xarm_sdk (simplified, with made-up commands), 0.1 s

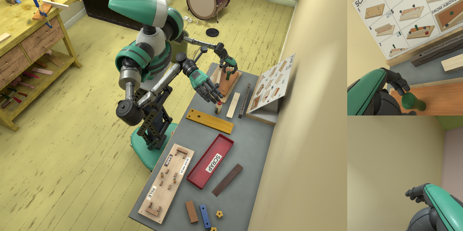R 478 -297 611, 81 -14 -57, 32 -71 63, 96, tips 15 -12 123, 21 106 124, 4 106 125, -13 107 122, -28 104 102. L 413 397 116, -1 -1 -100, -93 -36 1, 39, tips 15 -20 125, 24 -74 126, 6 -73 125, -10 -40 66, -22 -40 58. Base. Camera 593 -984 1375, -25 54 -81, 91 42 0
right.set_servo_cartesian([478.3, -296.8, 610.7, 132.2, -32.0, 54.3])
right.set_gripper_position(850)
right.move_thumb(15.0, -12.0, 123.1)
right.move_index(21.1, 105.7, 124.2)
right.move_middle(4.0, 106.3, 125.3)
right.move_ring(-12.5, 106.7, 121.6)
right.move_little(-28.1, 104.4, 102.2)
left.set_servo_cartesian([413.0, 396.9, 116.1, 179.5, -0.5, -69.0])
left.set_gripper_position(345)
left.move_thumb(15.4, -19.6, 124.8)
left.move_index(23.5, -73.9, 125.6)
left.move_middle(6.2, -73.3, 125.2)
left.move_ring(-9.8, -40.4, 65.6)
left.move_little(-21.6, -39.6, 58.1)
base.move(0.0, 0.0, 0.0)

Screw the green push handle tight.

right.set_servo_cartesian([479.3, -297.2, 610.1, 132.2, -32.0, 54.3])
right.move_thumb(14.9, -12.0, 123.1)
left.set_servo_cartesian([414.4, 396.5, 116.8, 179.6, 0.0, -40.6])
left.set_gripper_position(338)
left.move_thumb(14.5, -20.5, 124.8)
left.move_index(23.5, -74.0, 125.6)
left.move_middle(6.2, -72.9, 125.1)
left.move_ring(-9.8, -40.2, 65.3)
left.move_little(-21.6, -39.6, 59.1)
base.move(0.0, 0.1, 0.0)
